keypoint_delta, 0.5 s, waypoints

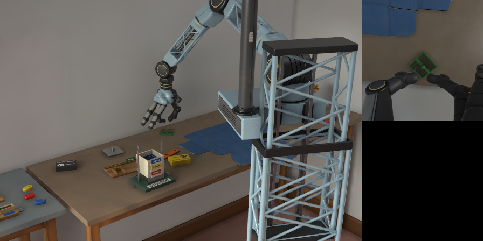R -73 1017 2482, 0 100 0, -77 0 -64, 18, tips 0 -22 158, 30 124 157, 0 20 160, -30 124 157. Base. Camera 1078, 0 38 93, 100 0 0

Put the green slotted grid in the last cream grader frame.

R497548496495499500502499505t500500500i500500500m500500500r500500500 B500500500
